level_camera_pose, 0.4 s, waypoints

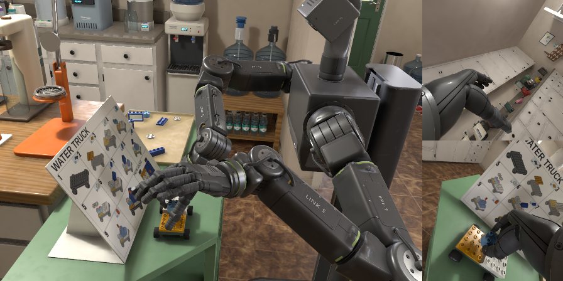R -75 602 761, 0 100 0, -100 0 4, 17, tips 12 19 104, 12 59 105, 5 37 61, -8 34 54, -18 33 49. L -68 352 436, -69 50 -52, 40 87 30, 81, tips 13 10 103, 18 -89 104, 3 -90 105, -11 -90 102, -24 -88 86. Base. Camera 690, 2 47 88, 100 -4 0
R481650440500600500400500504017t500500500i500500500m500500500r500500500l500500500 L483588359431550448540587530081t500500500i500500500m500500500r500500500l500500500 B500500500

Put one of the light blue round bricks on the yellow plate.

R481652440500600500400500504002t500503500i500497500m500500501r500500501l501500501
